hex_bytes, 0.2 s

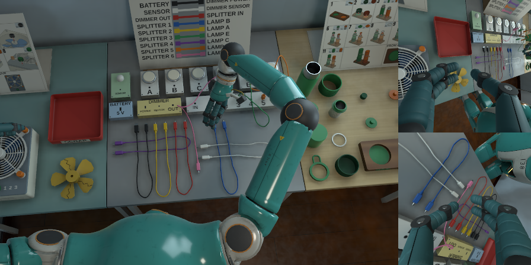R 49 1135 494, -22 79 -57, -51 -59 -62, 20, tips 0 -19 145, 12 18 147, -12 19 147. L -520 993 410, 44 82 37, 89 -44 -8, 20, tips 0 19 145, 12 -18 147, -12 -19 147. Base. Camera 1270, 0 93 37, 100 0 0

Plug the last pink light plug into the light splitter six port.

81E8F299E7859D9A51D73800800800800800800800800800800800800800800800D73800800800800800800800800800800800800
